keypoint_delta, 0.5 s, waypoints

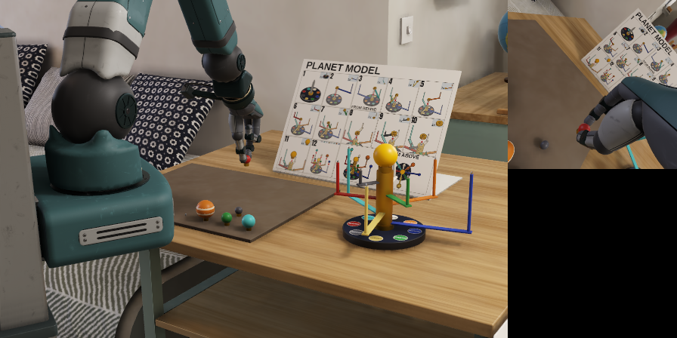R -26 412 1491, -1 100 0, 44 0 90, 4, tips 15 33 124, 16 58 125, 7 45 62. Base. Camera 1372, -1 29 96, 100 3 0

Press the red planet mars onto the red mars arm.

R620473451499501506503501493t501509498i501491497m500500500 B500500500
